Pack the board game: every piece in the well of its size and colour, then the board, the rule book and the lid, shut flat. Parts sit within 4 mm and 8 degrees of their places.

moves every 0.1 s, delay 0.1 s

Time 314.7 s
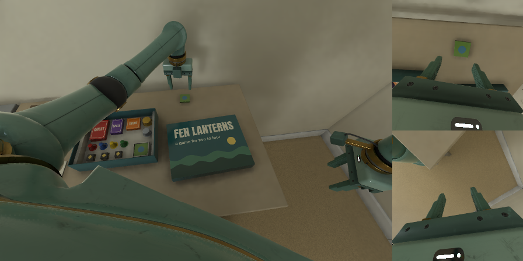C558 R600612284500600500536500593059e616587219 L485620386501600500600499496072e443573327

B520467525
B516473520
B510483513
hold
hold
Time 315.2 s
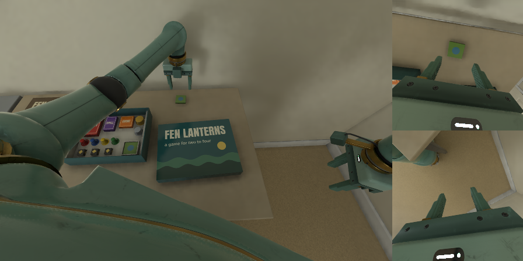C558 R600612284500600500536500593059e617587220 L485620386501600499600499496072e443573326

hold
hold
hold
hold
hold
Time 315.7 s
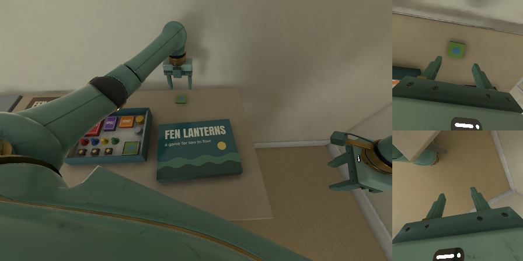C558 R600612284500600500536500593059e618587221 L485620386501600499600499496072e444573327

L499510500
L498522501
L497532502500499500500
L497535502
L497533501500499500500
